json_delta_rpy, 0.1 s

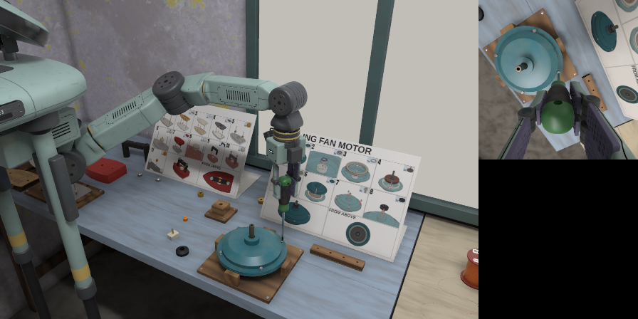R 434 -582 1006, -1 0 -100, 87 -50 0, 31. Base. Camera -385 -944 1569, 76 46 -47, 51 -86 -2

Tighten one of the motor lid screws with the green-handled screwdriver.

{"arm": {"position": {"x": -0.1, "y": -0.1, "z": -1.3}, "rotation": {"roll": 0.0, "pitch": 0.0, "yaw": -5.7}, "grip": 0.18}}
